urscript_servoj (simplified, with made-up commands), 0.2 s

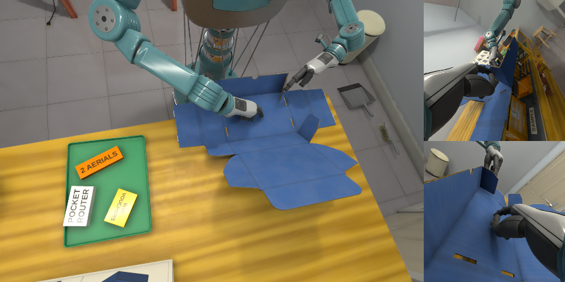R joints 47 33 -60 88 81 -46 -43, 473 -57 817, 5 20 -98, 25 95 21, 0, tips 33 78 95, 29 110 122, 6 41 64. L joints -1 31 -8 115 78 -51 -63, 408 152 854, 33 -36 -87, -34 81 -47, 0, tips 33 -78 95, 28 -110 121, 6 -40 64. Torso joints 318. Base. Camera 719 -303 1449, -28 19 -94, 23 97 12
right: servoj([0.8132, 0.5689, -1.0541, 1.5438, 1.4088, -0.8037, -0.7444])
right: rq_move(255)
right: set_thumb([0.033, 0.078, 0.095])
right: set_index([0.029, 0.110, 0.122])
right: set_middle([0.006, 0.041, 0.064])
left: servoj([-0.0241, 0.5428, -0.1392, 2.0008, 1.3587, -0.8957, -1.1037])
left: rq_move(255)
left: set_thumb([0.033, -0.078, 0.095])
left: set_index([0.028, -0.110, 0.121])
left: set_middle([0.006, -0.040, 0.064])
set_torso([0.318])
set_base([0.000, 0.000, 0.0000])

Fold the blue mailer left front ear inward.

right: servoj([0.8196, 0.5607, -1.0727, 1.5342, 1.3781, -0.8174, -0.7249])
right: set_thumb([0.032, 0.078, 0.095])
right: set_index([0.030, 0.101, 0.125])
left: servoj([-0.0351, 0.5314, -0.1542, 2.0141, 1.3322, -0.8855, -1.0923])
left: set_index([0.028, -0.110, 0.120])
